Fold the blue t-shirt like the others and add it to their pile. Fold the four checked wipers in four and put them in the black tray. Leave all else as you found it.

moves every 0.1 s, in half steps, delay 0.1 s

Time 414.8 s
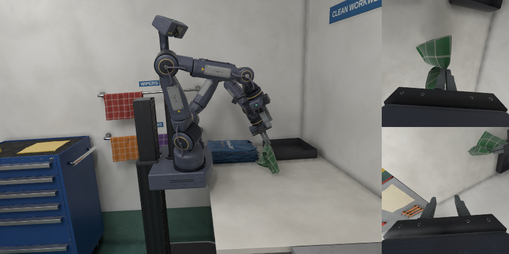C512 R580560519547588504539475588045e476493510 L603608596544590496589456490003e541507649

R502464516510520499500e498498509 L543484553498496486500
R502468516510520499500 L540490550499496488500
R501480510 L527494534498498492500
R499492504502504500500
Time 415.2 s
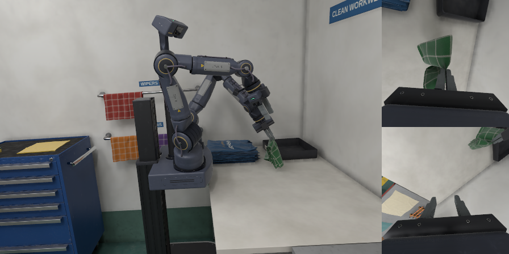C512 R581553522548587504551468580045e475493511 L612605606552586496585448492003e539506653

hold
hold
hold
L498498500
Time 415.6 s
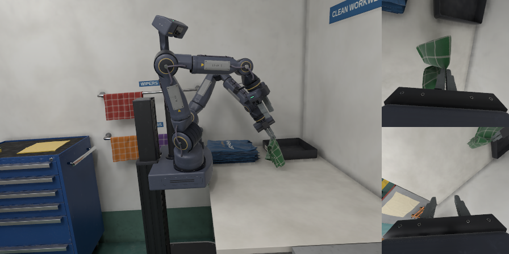C512 R581553522548587504552468579045e475493511 L613605607552585495585448493003e539506653

hold
hold
hold
hold
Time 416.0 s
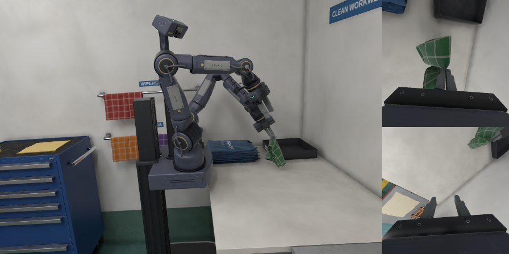C512 R581553522548587504552468579045e475493511 L613605607552585495585448493003e539506653

hold
hold
hold
hold
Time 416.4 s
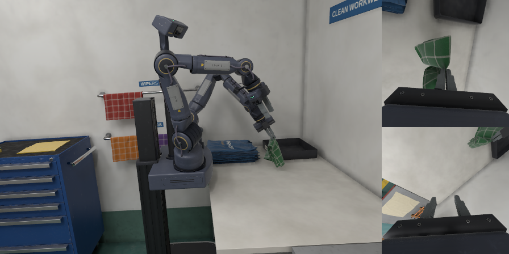C512 R581553522548587504552468579045e475493511 L613605607552585495585448493003e539506653

hold
hold
hold
hold
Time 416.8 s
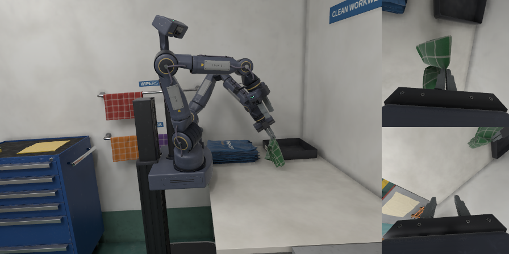C512 R581553522548587504552468579045e475493511 L613605607552585495585448493003e539506653

hold
hold
hold
hold
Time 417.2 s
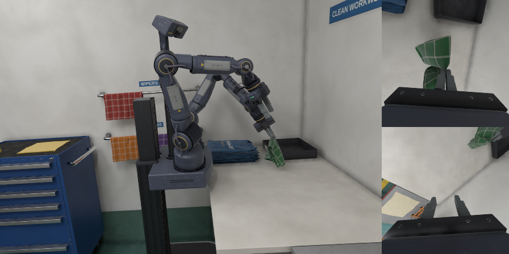C512 R581553522548587504552468579045e475493511 L613605607552585495585448493003e539506653

hold
hold
hold
hold
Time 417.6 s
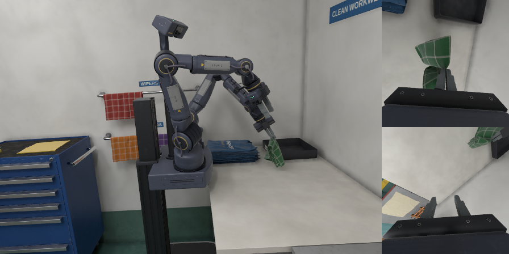C512 R581553522548587504552468579045e475493511 L613605607552585495585448493003e539506653

hold
hold
hold
hold
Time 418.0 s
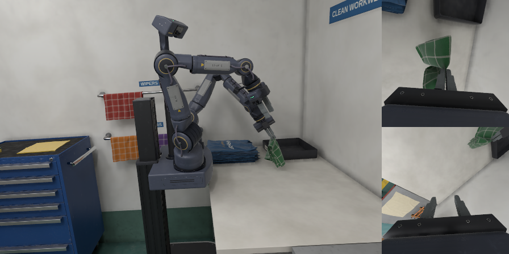C512 R581553522548587504552468579045e475493511 L613605607552585495585448493003e539506653

hold
hold
hold
hold
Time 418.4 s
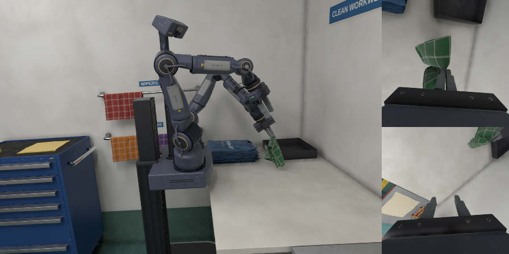C512 R581553522548587504552468579045e475493511 L613605607552585495585448493003e539506653

hold
hold
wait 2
L514490521499500496500
L527482541500498492500
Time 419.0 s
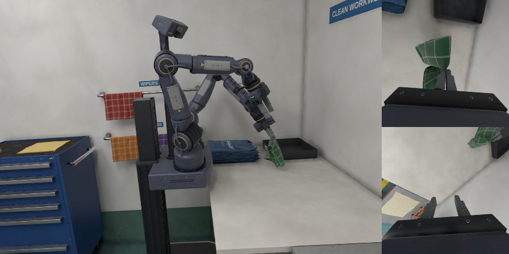C512 R581553522548587504552468579045e475493511 L613605607552585495585448492003e539506654

L534480551500498492500
L535480549500498492500
L537482546498498490500
L537484546499500490500
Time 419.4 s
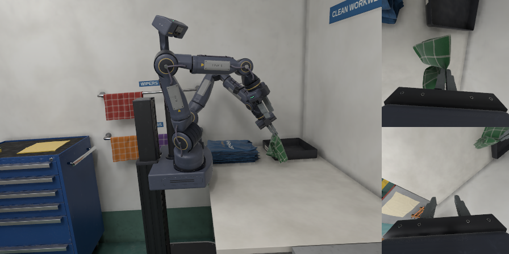C512 R581553522548587504552468579045e475493511 L621601618557582496582443494003e537506658

L537484548500500492500
L537484548500498492500
L537486546499498490500
L537490546499498490500
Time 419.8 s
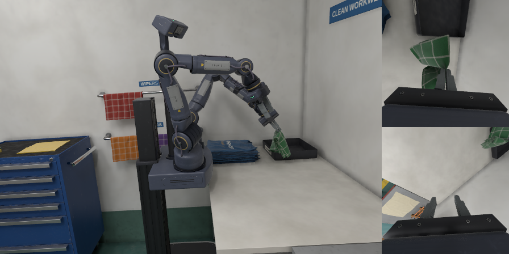C512 R581553522548587504552468579045e475493511 L628599626561579496579439494003e537507661

L539490546500498492500
L538492544498498492500
L538494544498498492500
L540494543500498492500
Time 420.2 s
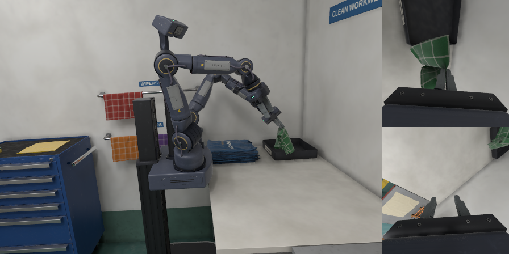C512 R581553522548587504552468579045e475493511 L638597637566575496575433496003e539510665

L542494543499500490500
L543496545499500490500
L543498547499498490500
L545500546500498492500
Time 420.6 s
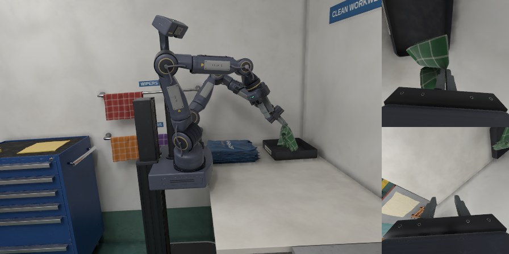C512 R581553522549587504552468579045e475493511 L647597647571570496570429497003e542515669

L547500546500498492500
L545500546500498492500
L544500544499498490500
L544502542499498490500
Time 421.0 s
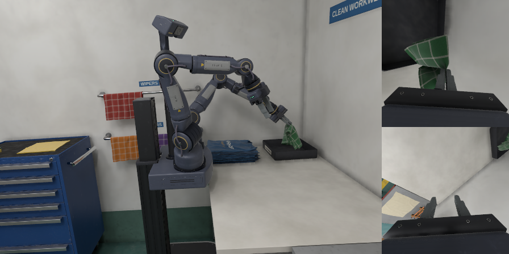C512 R581553522549587504552468579045e475493511 L657597657575566497566425498003e546523674

L542504537499498490500
L541504533500498492500
L539506531500498492500
L538510527500498492500
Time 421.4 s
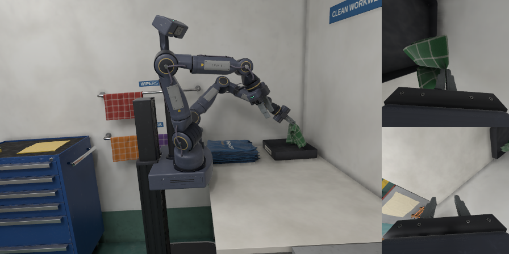C512 R581553522549587504552468579045e475493511 L667599665579562498562421499003e550531678

L537524524
L536536520501500496500
L534548518501500496500
L529554517501500496500
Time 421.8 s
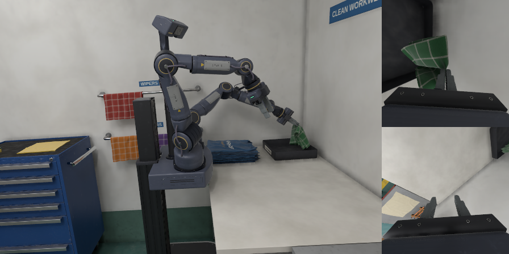C512 R581553522549587504552468579045e475493511 L675605670581559498559419499003e556543679

L518554514
L506552515
L487550516499500504500
L472548518500500508500
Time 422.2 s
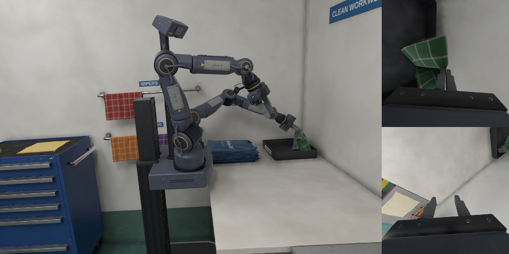C512 R581553522549587504552468579045e475493511 L678618673581558498558419499003e559552681

L463546516501500510500
L459546517501500512500
L457548519500500516500
L457544519500500516500
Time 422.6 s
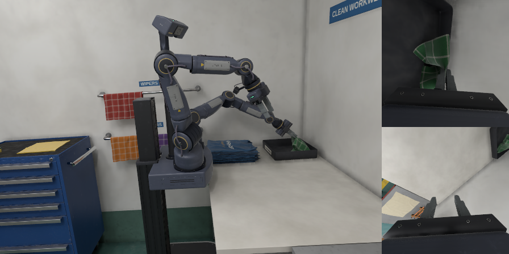C512 R581553522548587504552468579045e475493511 L671628677576565499565424499003e556554685

L456542522500500516500e486518524
L458536521500500516500e485516522
L472522511e491512515
Le501506504
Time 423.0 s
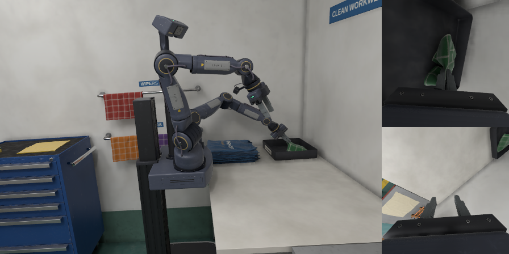C512 R581553522548587504552468579045e475493511 L662637682568574499574432499003e554557689

L498500499500500502500
hold
hold
hold
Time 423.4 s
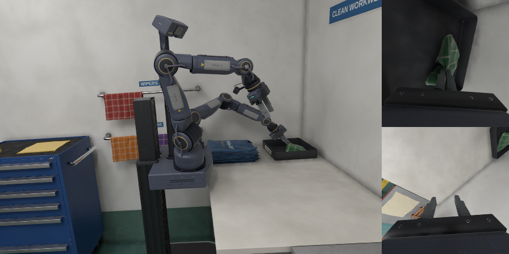C512 R581553522548587504552468579045e475493511 L662637682567574499574433498003e554557689

hold
L498496499
hold
L498496499
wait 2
L515466494499500496500
L533432492499500490500
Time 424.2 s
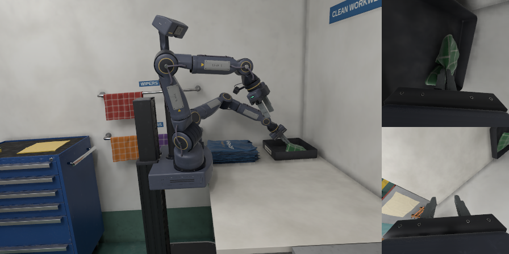C512 R581553522548587504552468579045e475493511 L662637682567574499574433498003e554557689

L534418489501500489500
L524420488499498490500
L513416484
L501412481496496499500
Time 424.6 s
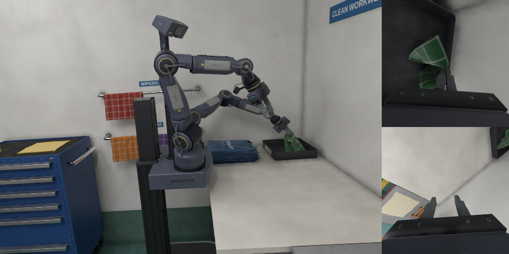C512 R581553522548587504552468579045e475493511 L669618679572569499569428499003e553549686

L495408479495494503500
L492412477493494504500
L491432471491492506500
L489454466489490507500
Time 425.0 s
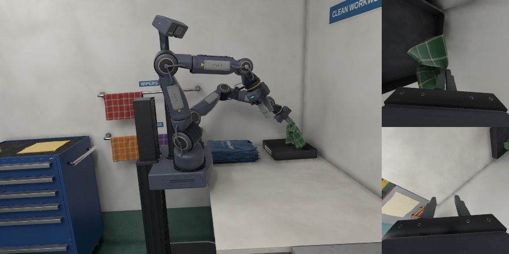C512 R581553522548587504552468579045e475493511 L668602675571571499571429505003e551541684

L488472454487486507500
L484486446486482510500
L479490435486480510500e506472467
L477492425486480510500e506474466
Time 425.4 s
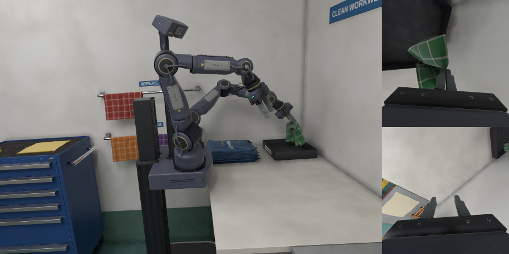C512 R581553522548587504552468579045e475493511 L665596663566575500574436522003e552532677

L475494418484480510500
L473494410484480510500
L472494406484480510500
L474496406484480508500
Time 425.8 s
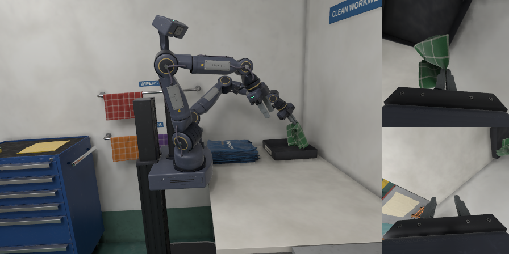C512 R581553522548587504552468579045e475493511 L660595644560580500573445540003e553526668

L474498408484480508500
L477498409484480510500
L480498416484478510500
L483500418486476510500
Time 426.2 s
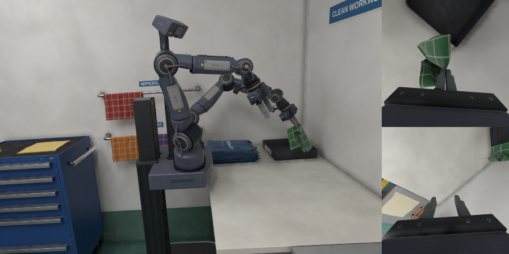C512 R581553522548587504552468579045e475493511 L656595625555584499569456557003e556523657

L483502420486476510500e519504454
L483502418486476510500e521508451
L484504422487476507500e518510450
L485506417487474507500
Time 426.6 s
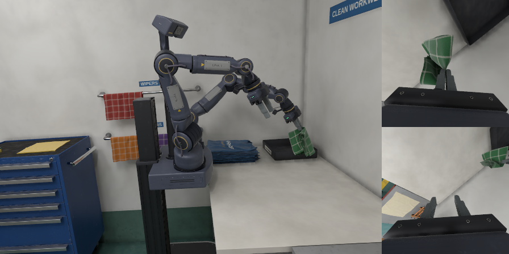C512 R581553522548587504552468579045e475493511 L653596609549587500561465571003e559524650

L485506419486474508500
L485508417486474510500
L486508423488476509500
L489508424487476507500
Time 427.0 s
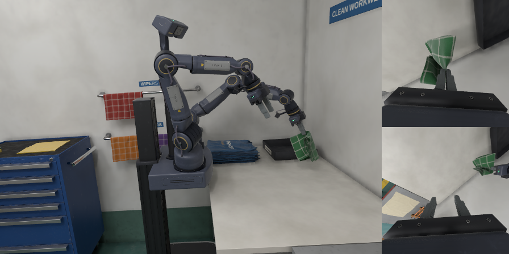C512 R581553522548587504552468579045e475493511 L650598589542591501546478586003e563527634

L493504456493486504500
L497500486496496501500
hold
L497498503
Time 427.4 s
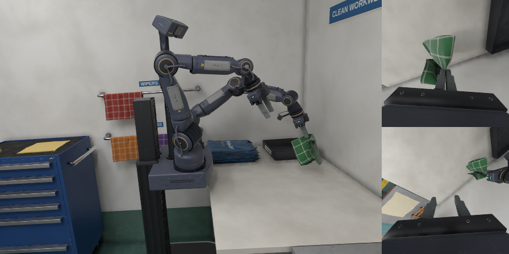C512 R581553522548587504552468579045e475493511 L650599583541591500541482589003e564529630

hold
hold
hold
hold
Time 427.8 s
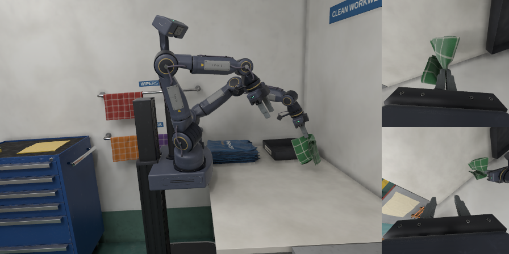C512 R581553522548587504552468579045e475493511 L649599583541591500541482589003e564529630

hold
L496504468495488503500
L491510434490478509500
L489516416487474512500
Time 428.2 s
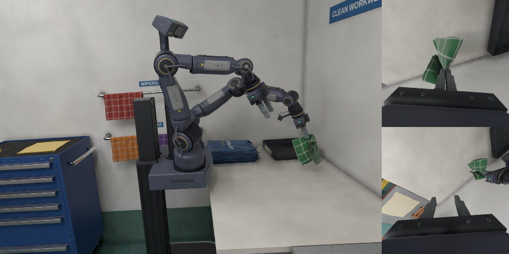C512 R581553522549587504552468579045e475493511 L649600577538593500534486593003e565532624

L490520420487476512500
L491526424485476514500
L493528432487478514500
L496528478490486509500
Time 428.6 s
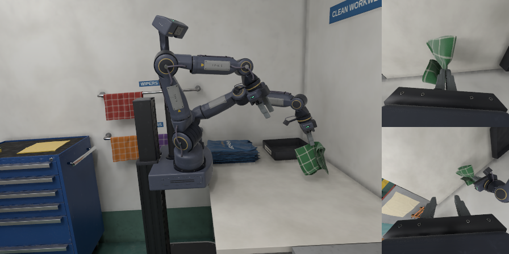C512 R581553522549587504552468579045e475493511 L648605562529596497520497598003e567540613

L498530525492494502500
L501526553494498500500
L501526553494500501500e513496557
L503528551494500501500
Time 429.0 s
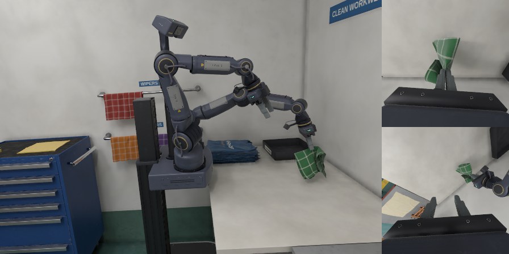C512 R581553522549587504552468579045e475493512 L648612568527596493515503599003e570543618

L503528553494500500500
L503528551494500501500
L503528551494500501500
L502530549
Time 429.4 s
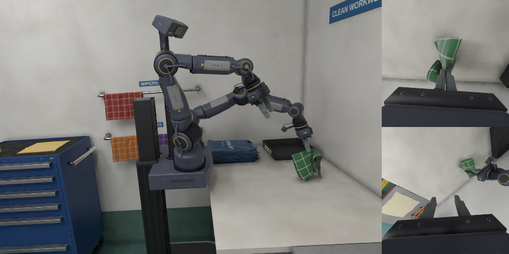C512 R581553522548587504552468579045e475493511 L649619578526596489515507599003e571543628

L504528548496500501500
L504528548496500501500
L505530550496500499500
L505530550496500499500
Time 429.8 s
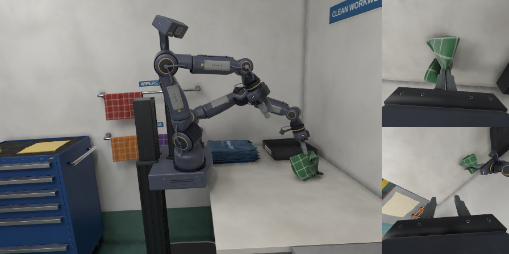C512 R581553522548587504552468579045e475493511 L650626589526596486515510598003e572545636

L505528550494500501500
L504528548494500501500
L505528550
L505528550496500499500
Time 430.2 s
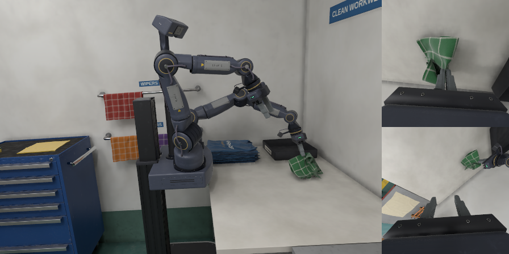C512 R581553522548587504552468579045e475493511 L652632599525595483515513598003e572548644

L505526552
L505526552
L505524552498500499500
L505524552
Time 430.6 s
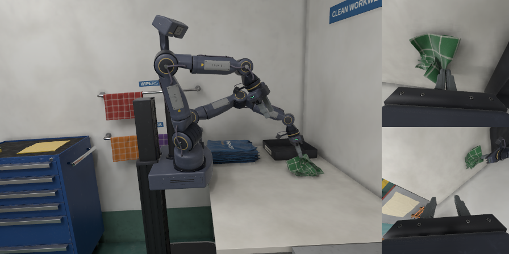C512 R581553522548587504552468579045e475493511 L653638611526595481516515598003e572552651

L505524550498498499500e499528535
L505524552498498499500e500530533
L505522550498500499500
L502512532
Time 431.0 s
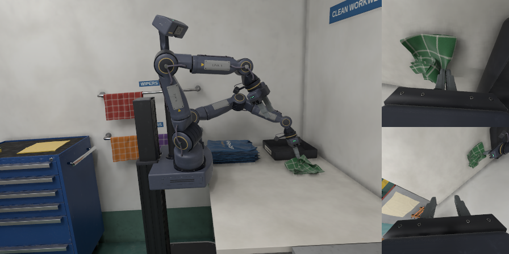C512 R581553522549587504552468579045e475493511 L654643620527594480515517597003e571556657

L499502511498500500500
hold
hold
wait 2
R497510497494488501500 L499478494504500499500
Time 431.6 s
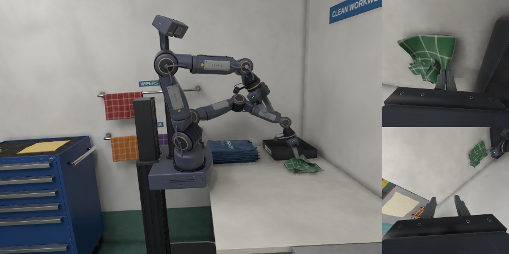C512 R581553522548587504552468579045e475493511 L655644623527594479515518597003e571557659

R498522492488476501500 L498456490506502499500
R497526488488472501500 L495446489508502498500
R496526491488472503503 L495446489506502499500
R498526492486472503500 L494446485505504497500
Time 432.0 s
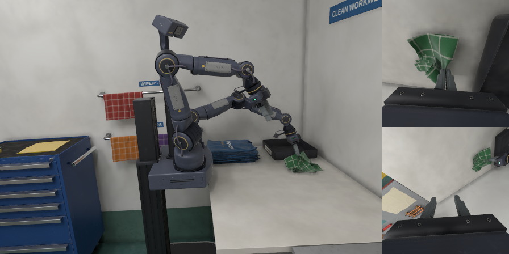C512 R581557521547588505538475589045e477493510 L654636621527595483517513598003e570550657

R499528494486472502500 L492448486505504497500
R497528497486472502500 L490446484507508496500
R496526499488472503500 L487444483509514496500
R498526500490472502500 L480442480509520494500
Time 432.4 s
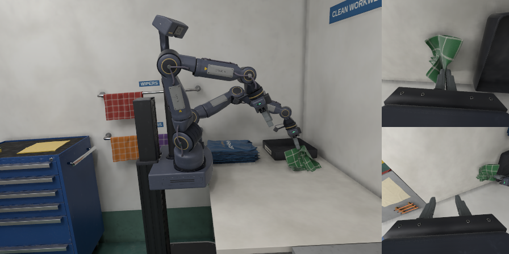C512 R581564520544590505519485597048e480493508 L653625618529595486522508597003e567541655

R498528500490470502500 L472438478509524494500
R496528499490470501500 L463438478509526494500e474456511
R498528500488472501500 L457440478509526494500e471456514
R498528500488472503500 L455450478509526494500
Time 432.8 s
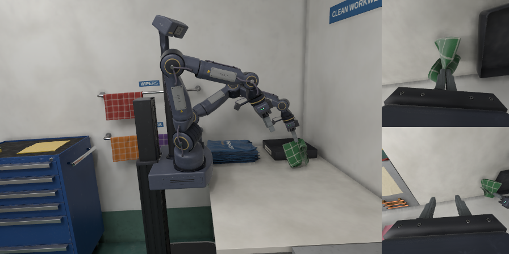C512 R581570519541591508497492600048e483493506 L647612613532594487539500592003e562531657

R498528500490472502500 L454458475509528494500
R498526500492472502500 L454472475507528494500
R497524503492472502500 L454484475507530494500
R498524507492472502500 L454492475505530497500
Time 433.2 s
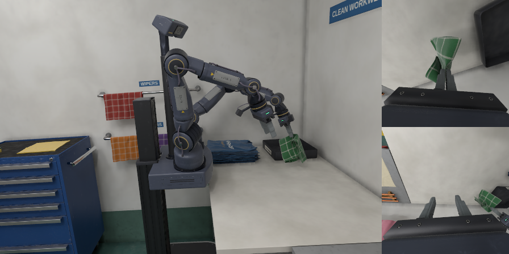C512 R581576520537592510476499597048e487493504 L637604608534593486557492582003e556524658

R499524511494472501500 L452494473504530499500
R498524515494472501500 L450496474504530499500
R497522519494472501500 L447496472504530499500
R498522523494472501500 L445496471504532499500
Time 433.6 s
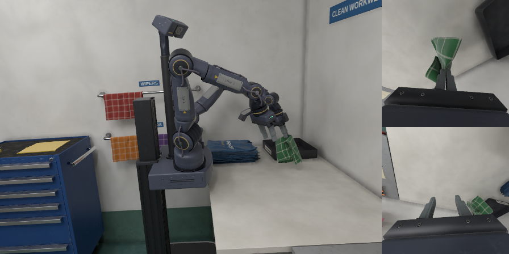C512 R581582522534593513456503590048e492494502 L627603602531593482574488567003e552520660

R498522525494474501500 L447498472504532499500
R499522527494472501500 L449498472504532499500
R499520529494472501500 L450498474504530501500
R499518529496472501500 L450498476502528500500e495502512
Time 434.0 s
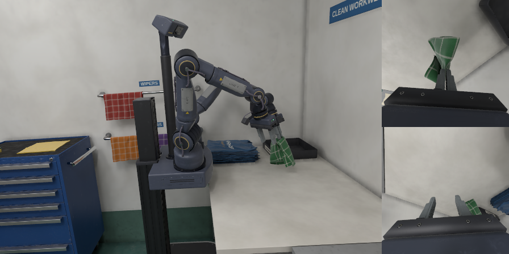C512 R582587528529594516438506579048e498495500 L616603595527594478587486547003e550518661

R500518533498470500500 L450500476502528500500
R502518539498470500500 L452502475502528500500
R505518542498470500500 L454502475500528500500
R506518548498470500500 L455504477500528498500
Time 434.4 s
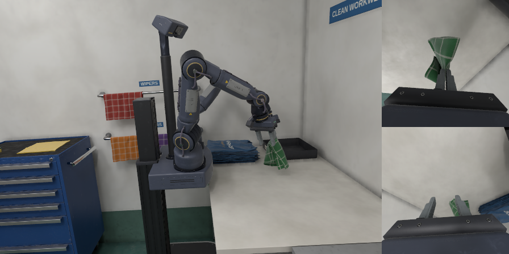C512 R582591535525595519423507563048e505497498 L606604590523594474595485528003e549518663

R506518554498468500500 L455506478500528498500
R507516558498468500500 L455508478502528500500
R506514554498472500500 L458508480502526500500
R504508532498484500500 L474504486500516500500
